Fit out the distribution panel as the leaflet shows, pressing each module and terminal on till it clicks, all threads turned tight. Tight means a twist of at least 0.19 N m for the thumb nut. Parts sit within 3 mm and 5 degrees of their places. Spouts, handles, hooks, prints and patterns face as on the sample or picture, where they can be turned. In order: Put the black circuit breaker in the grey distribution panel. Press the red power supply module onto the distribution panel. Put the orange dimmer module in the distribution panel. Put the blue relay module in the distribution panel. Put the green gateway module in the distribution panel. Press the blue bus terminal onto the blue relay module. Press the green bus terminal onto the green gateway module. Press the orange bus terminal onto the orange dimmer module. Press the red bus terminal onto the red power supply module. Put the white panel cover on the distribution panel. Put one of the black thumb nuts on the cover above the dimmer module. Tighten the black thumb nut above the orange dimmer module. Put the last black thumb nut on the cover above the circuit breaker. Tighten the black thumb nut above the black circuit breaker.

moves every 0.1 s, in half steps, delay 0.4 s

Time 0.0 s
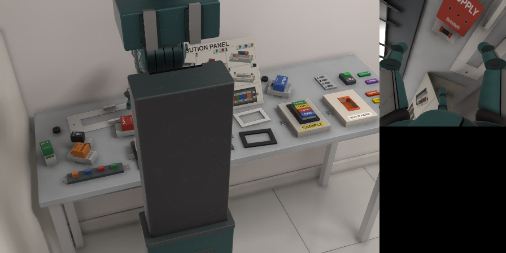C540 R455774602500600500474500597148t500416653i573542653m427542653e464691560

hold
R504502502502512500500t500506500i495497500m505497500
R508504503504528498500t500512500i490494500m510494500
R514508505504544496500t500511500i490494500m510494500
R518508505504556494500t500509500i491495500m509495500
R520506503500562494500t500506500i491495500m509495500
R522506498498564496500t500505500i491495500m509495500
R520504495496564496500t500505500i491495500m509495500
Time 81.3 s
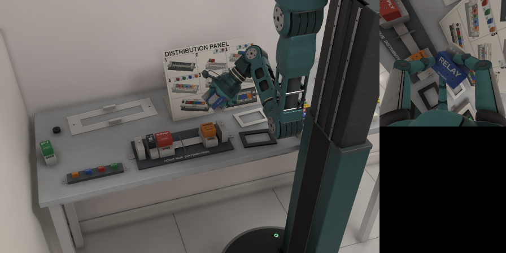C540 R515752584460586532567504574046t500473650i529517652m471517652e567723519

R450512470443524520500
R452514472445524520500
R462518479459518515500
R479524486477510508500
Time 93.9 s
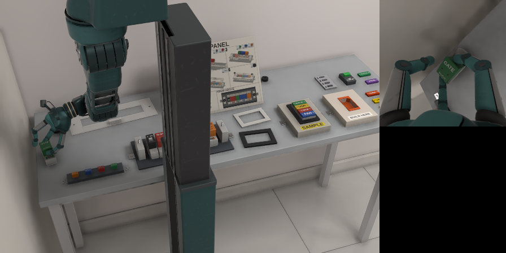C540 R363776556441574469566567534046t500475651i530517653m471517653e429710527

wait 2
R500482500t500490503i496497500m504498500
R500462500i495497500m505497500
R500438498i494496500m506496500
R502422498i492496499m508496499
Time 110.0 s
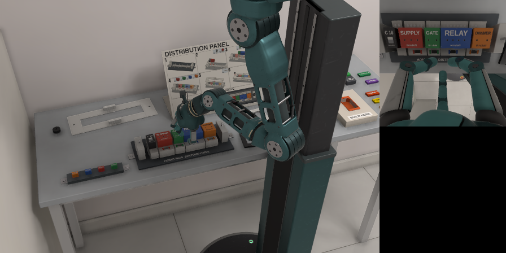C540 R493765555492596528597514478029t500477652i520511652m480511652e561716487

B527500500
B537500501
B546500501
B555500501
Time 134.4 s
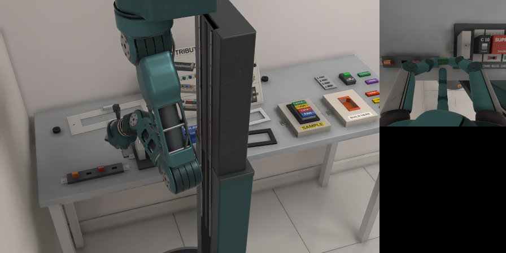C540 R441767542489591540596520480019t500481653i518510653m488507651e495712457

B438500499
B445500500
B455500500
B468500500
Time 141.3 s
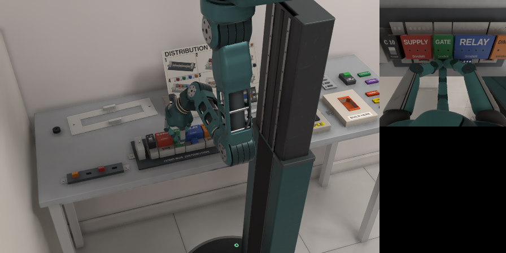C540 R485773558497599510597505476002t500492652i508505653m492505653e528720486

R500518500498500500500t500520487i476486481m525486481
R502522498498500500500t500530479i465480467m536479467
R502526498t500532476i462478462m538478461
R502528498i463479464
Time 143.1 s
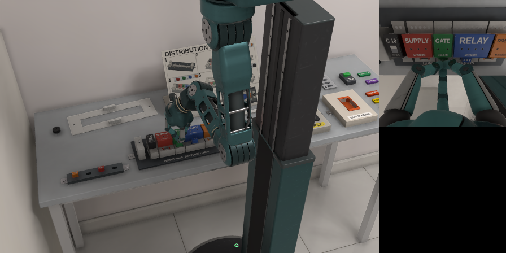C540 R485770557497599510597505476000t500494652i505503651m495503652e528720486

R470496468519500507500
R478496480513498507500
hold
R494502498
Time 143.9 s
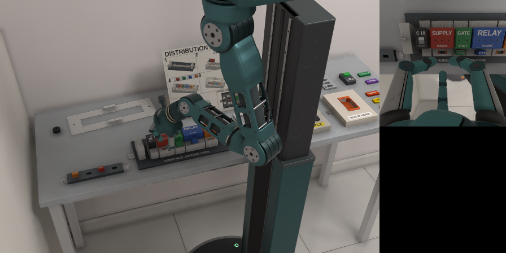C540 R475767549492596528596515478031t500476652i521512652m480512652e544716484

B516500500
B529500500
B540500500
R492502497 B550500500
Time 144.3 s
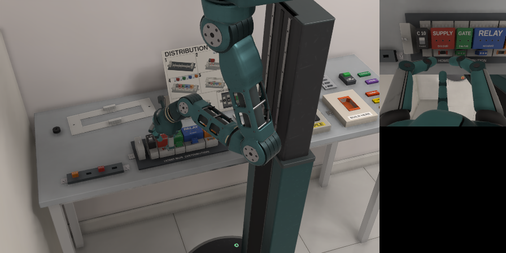C540 R474767549492596528596515478031t500476652i521512652m480512652e544716484

B558500500
B565500499
B568500499
B570500499
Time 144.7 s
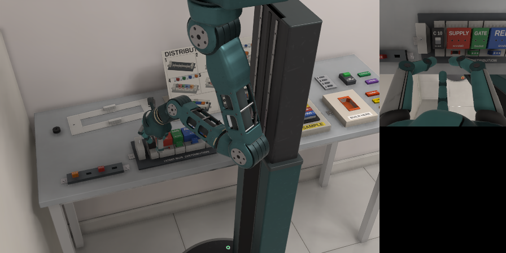C540 R460767545492596528596515478031t500476652i521512652m480512652e530716480

B570500500
B568500500
B563500500
B557500500
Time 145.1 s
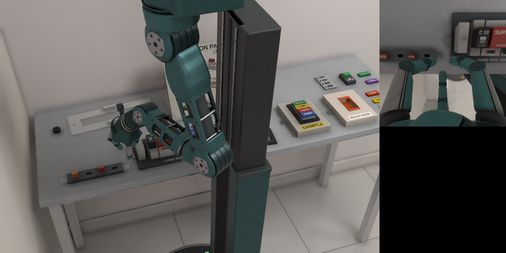C540 R434767537492596528596515478031t500476652i521512652m480512652e503716472

B548500500
B538500500
B526500500
B514500500
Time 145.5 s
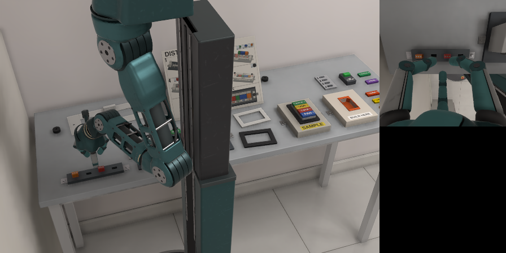C540 R408767530492596528596514478031t500476652i521512652m480512652e478716464

hold
hold
hold
hold
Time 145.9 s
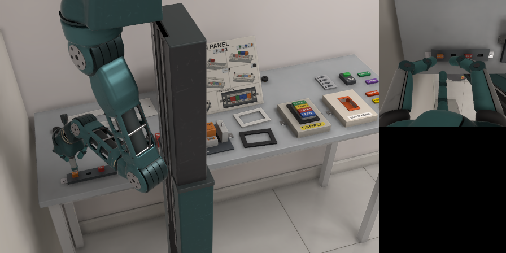C540 R396767526492596528596514478031t500476652i521512652m480512652e467716461

hold
hold
hold
hold
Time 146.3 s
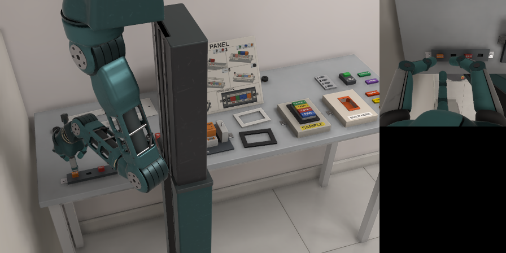C540 R398767527492596528596515478031t500476652i521512652m480512652e467716461

hold
R498512498
R494528496
R490544497
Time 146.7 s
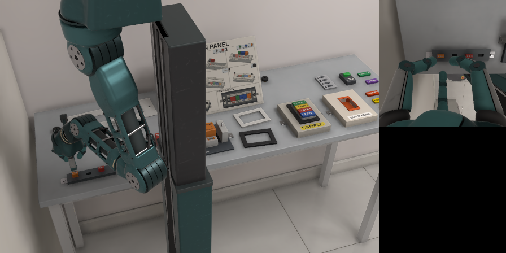C540 R397767526492596528596514478031t500476652i521512652m480512652e467716461

R490552497
R492546497
R494532496
R496516498
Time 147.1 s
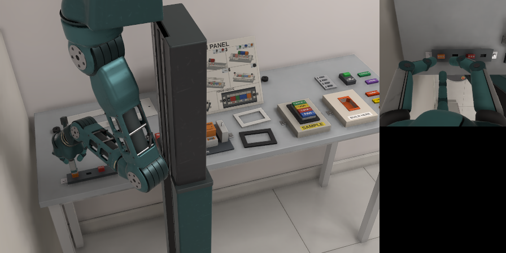C540 R396772526492596528596514478031t500476652i521512652m480512652e467716462

hold
hold
hold
R504512502
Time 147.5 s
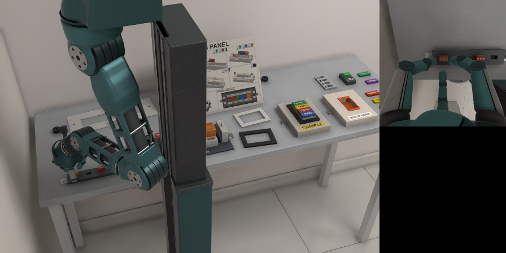C540 R395779525492596528596514478031t500476652i521512652m479512652e467717464

R506524502502498500500
R504530502
R502526500
R500516500
hold
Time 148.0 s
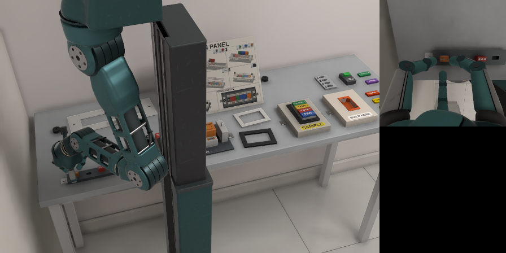C540 R395781526492596528596514478031t500476652i521512652m479512652e467717463

hold
hold
Rt500504500i496498500m504498500
hold
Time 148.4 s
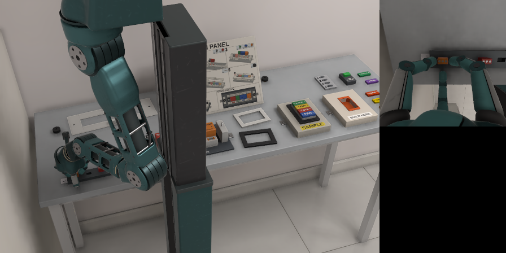C540 R396785526492595529597515479031t500476652i521512652m479512652e466717464

Rt500504500m504498500
Rt500500501i499500500
Rt500503499i496498498m504498498
Rt500504498i495497497m504497497
Rt500506498i494496498m505497498
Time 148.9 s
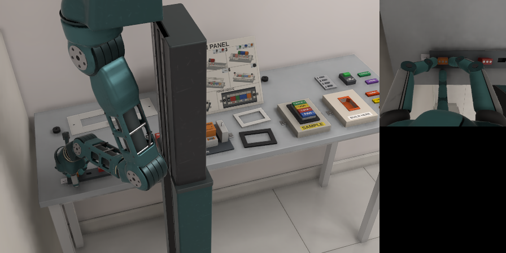C540 R396785526492595529597515479024t500479652i518511652m483510653e466717464

hold
hold
Rt500504498
hold
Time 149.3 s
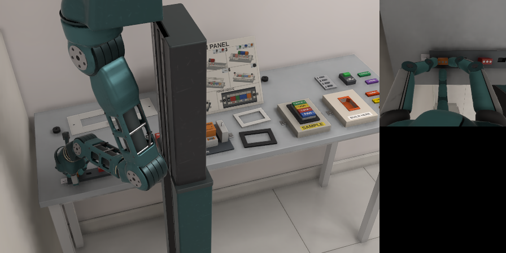C540 R396785526492595529597515479020t500480652i517510652m487507650e466717464

R500494500
R500482502
R500466502
R500448500
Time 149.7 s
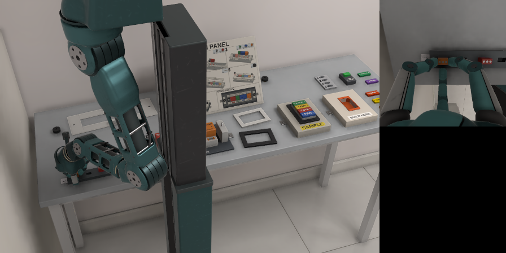C540 R396785526492595529597515479019t500481652i517510652m488507650e466717464

R502432500
R506418502
R525432512
R552466522502500502500
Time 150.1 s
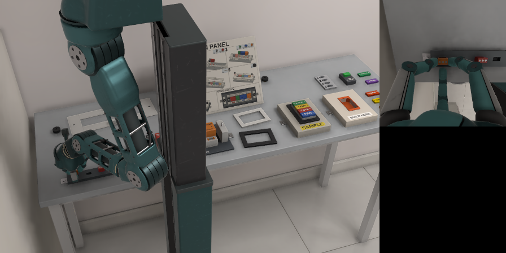C540 R396778526492595529597515479018t500481652i517510653m489506650e467716463

R574496531506498502500
R579504532510500503500
R577504532512500503500
R566504529514502503500
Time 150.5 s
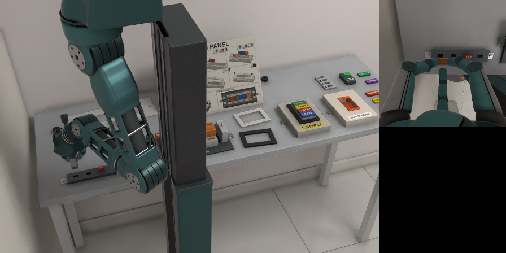C540 R401766528491595529597515479018t500481652i517510653m489506650e465715457

R550502524512502503500
R533500516508502501500
R517500507504500500500
hold
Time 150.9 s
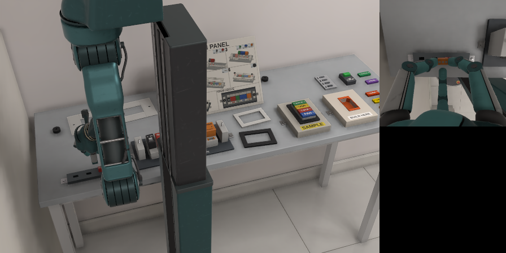C540 R416766534489592536596520480018t500481652i517510653m489506650e446713444

hold
hold
B498500500
B491500500
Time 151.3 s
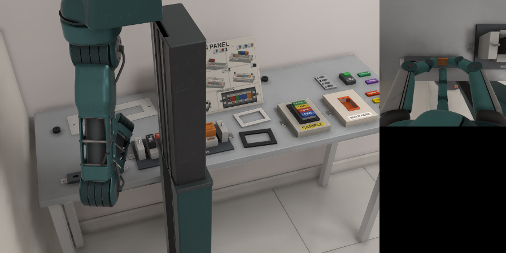C540 R420767536488591540596521481018t500481652i517510653m489506650e439713444

B481500500
B470500500
B460500500
B450500500
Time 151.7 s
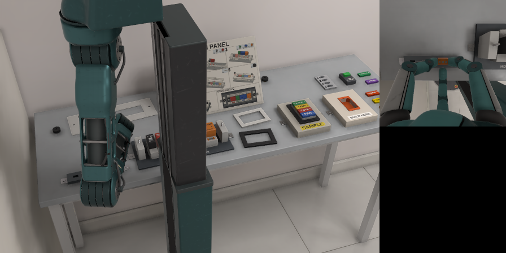C540 R421767536489591540596521481018t500481652i517510653m489506650e441713444

B443500499
B437500499
B433500499
B430500500
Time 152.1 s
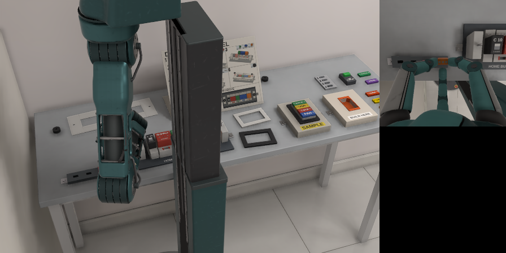C540 R436767540489591540596521481018t500481652i517510653m489506650e455713448

B428500500
B427500500
B429500500
B433500500
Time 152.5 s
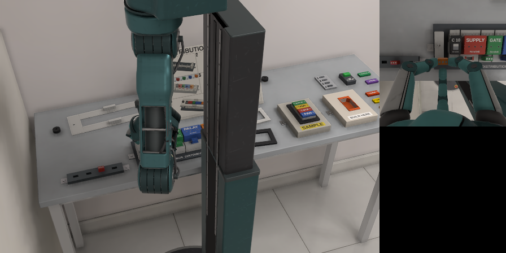C540 R462767548488591540596521480018t500481652i517510653m489506650e481713456

B438500499
B443500499
B451500499
B460500500
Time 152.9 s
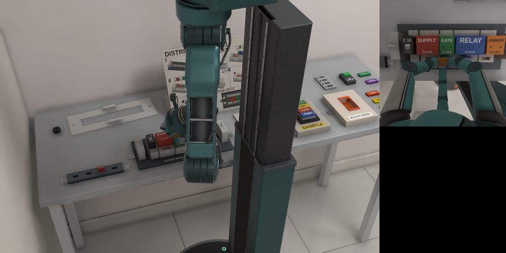C540 R490766556488591540596521480018t500481652i517510653m489506650e509713464

B470500500
B479500500
Rt500504499i494497497
hold
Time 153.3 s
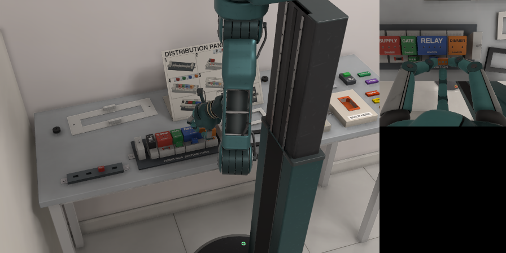C540 R510766562488591540596521480018t500481652i517510653m489506650e528713470

hold
hold
hold
hold
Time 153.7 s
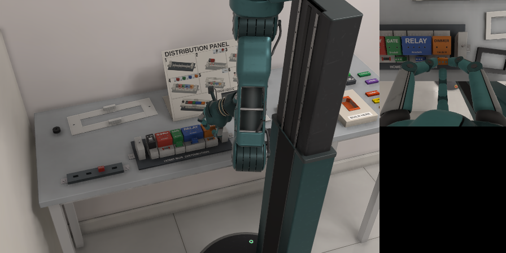C540 R515766564488591540596521480018t500480653i517510652m489506650e534713472

hold
hold
hold
R498518500
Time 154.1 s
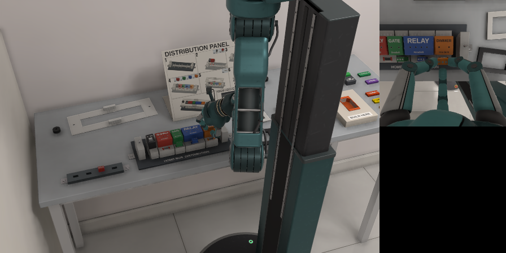C540 R515767564489591540596521480018t500480653i517510652m489506650e534713472

R500534500
R502542500
R502536500
R500522500
